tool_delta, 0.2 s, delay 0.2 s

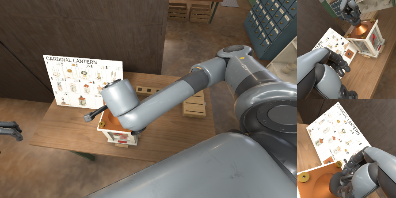R -130 465 270, 0 100 1, -45 -1 89, 25, tips 17 24 124, 25 65 124, 6 66 125, -13 42 57. L -433 427 110, 0 100 -1, -60 -1 -80, 45, tips 17 -16 123, 26 -77 125, 6 -77 125, -13 -40 66. Base. Head -23 57. Camera 1594, 0 84 54, 100 0 0

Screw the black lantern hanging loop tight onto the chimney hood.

R498497500500501406515t500493500i501509500m500509500r500498510 L500499499500500500500t500500500i501500500m500500500r500500500 B500500500
